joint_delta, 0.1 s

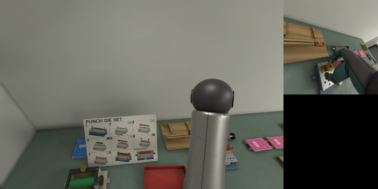R joints 16 41 -23 120 -26 -16 40, 433 -271 101, -2 0 -100, 74 -67 -1, 35, tips 15 21 124, 24 72 125, 6 71 125, -10 41 64, -22 39 59. Torso joints 766. Base. Camera 28 144 845, 79 -8 -61, -10 -100 0

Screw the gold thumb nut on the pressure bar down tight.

R700487647475180437489499t500501500i500501500m500501500r500500501l500499501 B500500500
